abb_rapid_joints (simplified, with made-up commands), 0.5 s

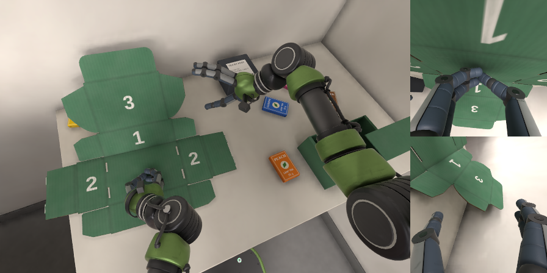R joints 2 14 78 33 -81 -69, 625 -56 159, 38 88 -27, 15 23 96, 126, tips 0 -75 145, 12 74 147, -12 74 146. L joints -30 -15 91 -59 -72 -24, 467 154 22, 73 -3 -69, 1 100 -3, 0, tips 0 8 143, 12 -2 141, -12 -5 146. Torso joints 707. Base. Camera 245 84 636, 44 -19 -88, -28 -96 6
T_ROB_R: MoveAbsJ [1.8,14.0,77.8,32.6,-81.1,-69.2], v10, fine, tool0;
T_ROB_R: g_MoveTo 126.1;
T_ROB_R: Set_thumb [0.0,-75.0,145.5];
T_ROB_R: Set_index [11.5,73.8,146.5];
T_ROB_R: Set_middle [-11.5,73.8,146.5];
T_ROB_L: MoveAbsJ [-30.1,-15.3,91.3,-59.0,-72.4,-24.3], v10, fine, tool0;
T_ROB_L: g_MoveTo 0.0;
T_ROB_L: Set_thumb [0.0,7.8,143.2];
T_ROB_L: Set_index [11.5,-2.2,141.3];
T_ROB_L: Set_middle [-11.5,-5.0,146.0];
Set_torso [706.6];
Set_base [0.0,0.0,0.0];

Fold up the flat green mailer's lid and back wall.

T_ROB_R: MoveAbsJ [2.6,33.9,48.7,37.8,-78.0,-86.3], v300, fine, tool0;
T_ROB_R: Set_thumb [0.0,-74.1,145.8];
T_ROB_R: Set_index [11.5,73.7,146.6];
T_ROB_R: Set_middle [-11.5,73.7,146.6];
T_ROB_L: MoveAbsJ [-29.4,-14.8,89.4,-59.3,-71.5,-24.0], v20, fine, tool0;
T_ROB_L: Set_thumb [0.0,-2.3,137.4];
T_ROB_L: Set_index [11.5,0.3,142.7];
T_ROB_L: Set_middle [-11.5,3.8,141.9];
Set_base [-0.1,0.0,0.0];
